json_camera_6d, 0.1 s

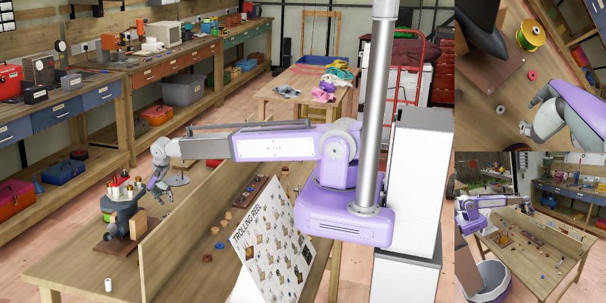R -236 189 1897, 49 80 34, -83 30 47, 12, tips 15 26 122, 15 69 123, 6 37 87, -8 32 78, -18 32 70. Base. Camera 907, 0 -93 -36
{"arm": {"position": [-0.236, 0.189, 1.897], "rotation": [-0.279, 0.514, -0.811, -0.828, 0.300, 0.474], "gripper": 0.012, "thumb": [0.015, 0.026, 0.122], "index": [0.015, 0.069, 0.123], "middle": [0.006, 0.037, 0.087], "ring": [-0.008, 0.032, 0.078], "little": [-0.018, 0.032, 0.070]}, "base": [0.000, 0.000, 0.000]}

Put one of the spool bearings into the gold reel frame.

{"arm": {"position": [-0.236, 0.192, 1.894], "rotation": [-0.119, 0.501, -0.857, -0.893, 0.323, 0.313], "gripper": 0.012, "thumb": [0.015, 0.026, 0.122], "index": [0.015, 0.069, 0.123], "middle": [0.006, 0.037, 0.087], "ring": [-0.008, 0.031, 0.078], "little": [-0.018, 0.032, 0.071]}, "base": [0.000, 0.000, 0.000]}
